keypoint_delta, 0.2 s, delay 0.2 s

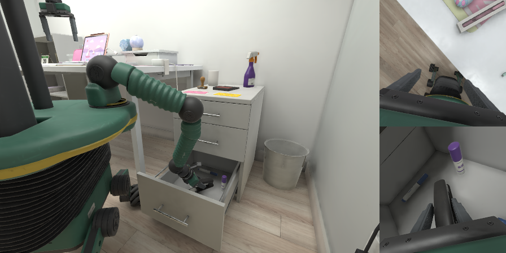R 63 635 800, 49 74 46, 43 26 -87, 46. L -627 -122 933, 0 100 0, 99 0 12, 110. Base. Camera 747, 0 34 94, 100 0 0

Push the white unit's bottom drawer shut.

R500499500492495518509506484 L500500500500500500500500500 B500500500
